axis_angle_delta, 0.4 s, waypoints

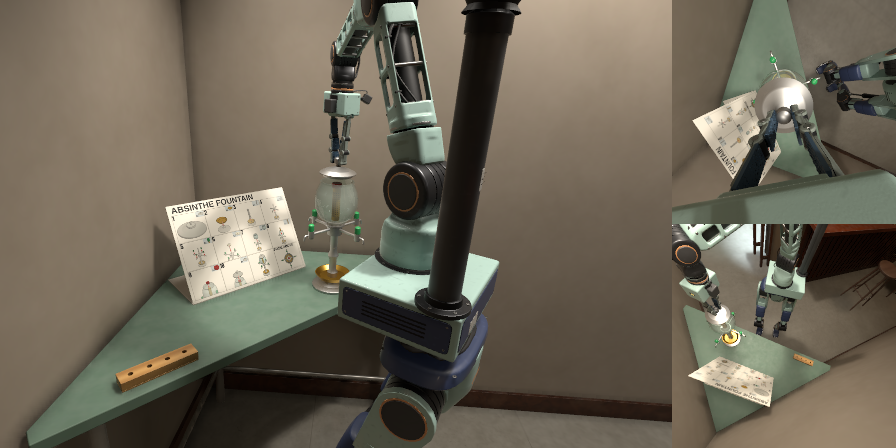R 402 -295 431, 0 0 -100, -95 30 0, 25. Base. Camera -226 706 658, 50 -80 -35, -84 -54 5

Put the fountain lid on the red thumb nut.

position: 0.1 0.2 -1.8; rotation: 0.01 -0.70 -0.71 0.1; gripper: 0.0
base: -0.1 0.0 0.0
